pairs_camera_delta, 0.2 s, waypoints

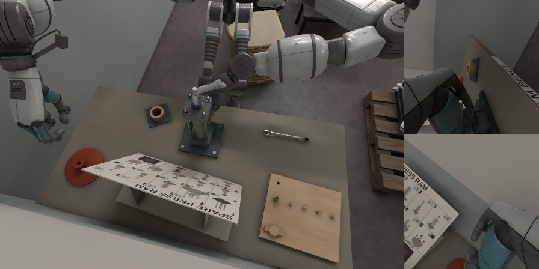R -373 -19 575, 6 44 90, -9 90 -43, 4, tips 24 41 134, 27 76 136, 9 55 92. L -6 -67 859, -19 92 35, 97 23 -5, 0, tips 21 -50 130, 28 -63 132, 8 -55 81. Base. Camera 789, -6 -44 -90

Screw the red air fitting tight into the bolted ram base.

R: position x=+0 y=+0 z=+0 grip=-1 thumb thumb_x=+0 thumb_y=-1 thumb_z=+0 index index_x=+0 index_y=+0 index_z=+0 middle middle_x=+0 middle_y=+0 middle_z=+0 | L: position x=+5 y=+10 z=-6 rotation rx=-0.1 ry=+0.0 rz=-0.1 thumb thumb_x=+2 thumb_y=+1 thumb_z=+4 index index_x=+0 index_y=-4 index_z=+4 middle middle_x=+0 middle_y=+1 middle_z=+13 | base forward=+0 left=+0 turn_left=+0.0
